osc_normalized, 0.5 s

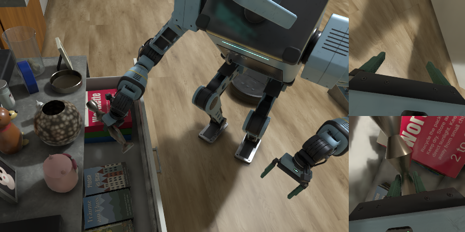R 480 -449 229, 6 -40 -91, -99 8 -10, 31. L 369 298 316, 35 -24 -91, 0 -97 25, 110. Camera 1078 227 1214, -61 -34 -71, -56 83 8

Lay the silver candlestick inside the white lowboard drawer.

[0.212, 0.017, -0.154, 0.094, 0.116, 0.503, 1.00, 0.000, 0.000, 0.000, 0.000, 0.000, 0.000, -1.00]
